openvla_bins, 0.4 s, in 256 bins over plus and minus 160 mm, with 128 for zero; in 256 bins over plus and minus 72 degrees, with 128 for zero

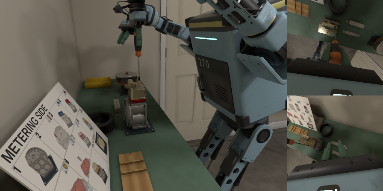R -121 -288 973, -44 88 -16, -70 -23 68, 20. L -25 -229 790, 2 94 35, -24 -34 91, 29. Base. Camera 1276, -3 -94 -35

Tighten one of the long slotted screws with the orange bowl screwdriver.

128 128 128 128 128 128 45 127 132 127 128 125 127 26 128 128 128
